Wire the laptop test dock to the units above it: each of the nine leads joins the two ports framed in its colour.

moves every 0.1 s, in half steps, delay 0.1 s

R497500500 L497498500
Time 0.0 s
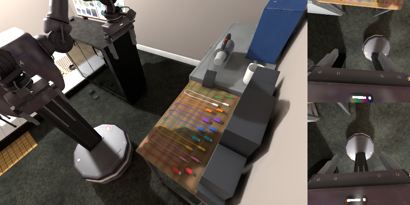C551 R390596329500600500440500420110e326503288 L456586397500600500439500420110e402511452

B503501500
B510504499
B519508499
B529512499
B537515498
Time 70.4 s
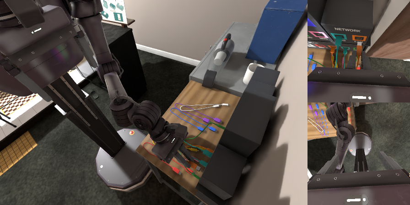C551 R447549311499600500438500421110e382456271 L512626286551577462440500420012e435595378

Le507500497
hold
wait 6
L502500501
L504500501
L504500498
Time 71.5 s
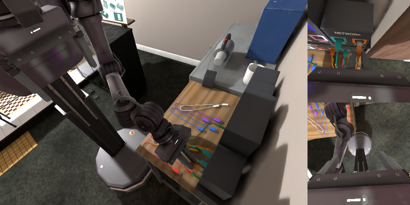C551 R447549311499600500438500422110e382456271 L513626285552577462440500420012e437595378

L505498496
L507498497
L509498494
L513498492
L517498490
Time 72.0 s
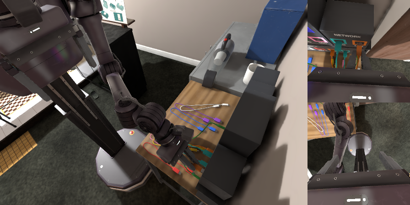C551 R447549311500600500438500421110e382456271 L515626284551577462440500420012e438595376

L521498488498500499500e515496489
L523498484e520496492
L527498482e519496494
L527498482e517498493
L527498482e512498494
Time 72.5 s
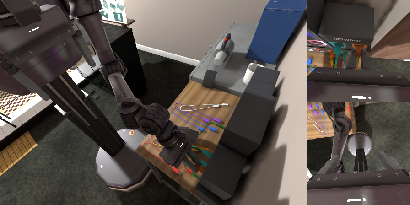C551 R446549312500600500438500421110e383456271 L516626283550579463440500420012e442594375

hold
hold
hold
L512500494
L502502501
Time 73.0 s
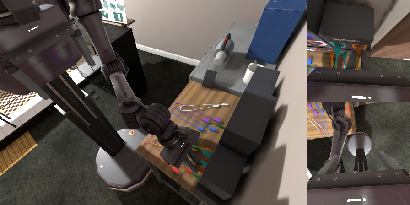C551 R446549312500600500438500421110e383456271 L516626283549579463440500420012e443594375

L498502503
L497502505
hold
hold
hold
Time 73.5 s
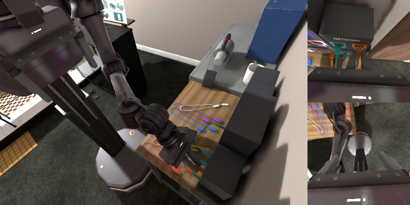C551 R447549311499600500438500422110e382456271 L516626283551577462440500420012e442595377

hold
L498498503500500500511
L499496502
hold
hold
hold
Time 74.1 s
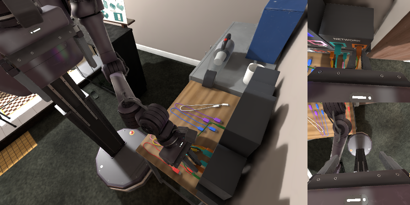C551 R447549311499600500438500421110e382456271 L516626283551577462440500420012e442595377

hold
hold
hold
L485478514
L474460533
L471460563
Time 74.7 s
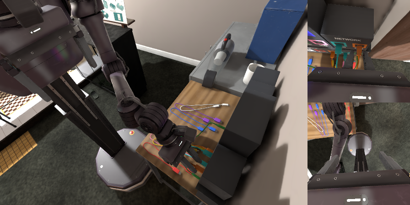C551 R447549311499600500438500421110e382456271 L515624284551577462440500420023e442595379

L472468588500500500476
L478490602
L485510605
L489528602
L492538599
